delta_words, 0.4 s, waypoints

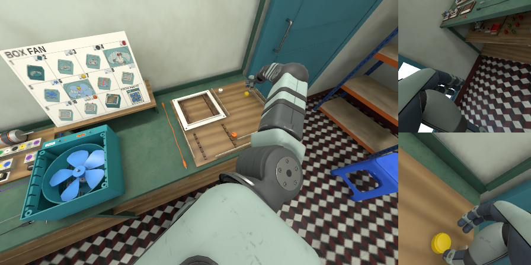R 315 577 703, -1 100 1, -5 -1 100, 37, tips 12 14 105, 20 65 105, 5 64 105, -8 34 56. L -493 469 -403, 0 100 0, 100 0 6, 81, tips 13 10 103, 18 -89 104, 3 -89 105, -11 -90 102. Base. Head -43 57. Camera 639, 0 84 54, 100 0 0

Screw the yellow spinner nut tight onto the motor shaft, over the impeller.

R left 3 down 35 near 4 cw 1 open 1t500500500i500500500m500500500r500500500 L right 0 tipaway 0 B500500500
